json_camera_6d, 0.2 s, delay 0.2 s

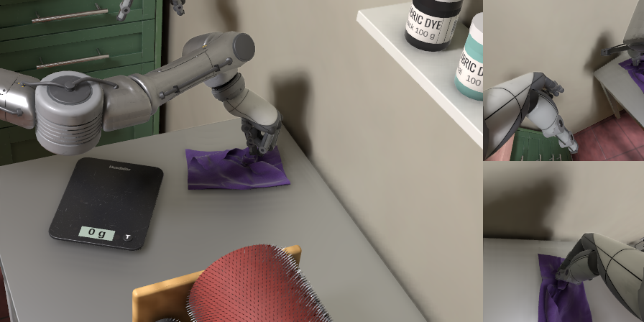R 33 -22 1579, -7 75 66, 95 26 -20, 0, tips 17 43 136, 18 56 136, 7 48 70, -11 46 62. L -184 -303 1609, -9 75 66, -89 24 -40, 104, tips 9 10 133, 25 -112 135, 6 -113 135, -11 -113 131. Camera 1047, 9 -75 -65
{"right": {"position": [0.033, -0.022, 1.579], "rotation": [0.319, -0.607, 0.728, 0.945, 0.257, -0.200], "gripper": 0.000, "thumb": [0.017, 0.043, 0.136], "index": [0.018, 0.056, 0.136], "middle": [0.007, 0.048, 0.070], "ring": [-0.011, 0.046, 0.062]}, "left": {"position": [-0.184, -0.303, 1.609], "rotation": [0.451, 0.619, -0.643, -0.887, 0.236, -0.396], "gripper": 0.104, "thumb": [0.009, 0.010, 0.133], "index": [0.025, -0.112, 0.135], "middle": [0.006, -0.113, 0.135], "ring": [-0.011, -0.113, 0.131]}}

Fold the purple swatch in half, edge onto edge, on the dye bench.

{"right": {"position": [0.046, -0.032, 1.588], "rotation": [0.396, -0.627, 0.670, 0.918, 0.290, -0.271], "gripper": 0.000, "thumb": [0.018, 0.055, 0.132], "index": [0.020, 0.046, 0.133], "middle": [0.007, 0.048, 0.071], "ring": [-0.011, 0.046, 0.062]}, "left": {"position": [-0.184, -0.303, 1.610], "rotation": [0.451, 0.618, -0.644, -0.888, 0.236, -0.395], "gripper": 0.104, "thumb": [0.009, 0.010, 0.133], "index": [0.025, -0.112, 0.135], "middle": [0.006, -0.113, 0.135], "ring": [-0.011, -0.113, 0.131]}}
